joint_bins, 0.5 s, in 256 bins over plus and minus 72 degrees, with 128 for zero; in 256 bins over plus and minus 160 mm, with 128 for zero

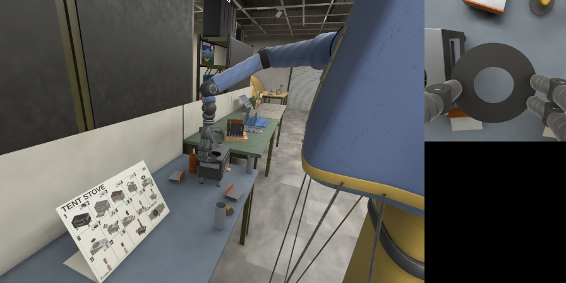R joints 91 50 -116 112 -66 -9 52, 654 -298 256, 0 2 -100, -14 99 2, 84, tips 0 -54 176, 15 53 178, -15 53 178. Torso joints 896. Base. Camera 182 664 721, 39 -85 -34, -90 -43 5

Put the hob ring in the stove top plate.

132 143 126 117 129 135 102 117 128 128 128 128 128 128 128 128 128 130 128 128 128
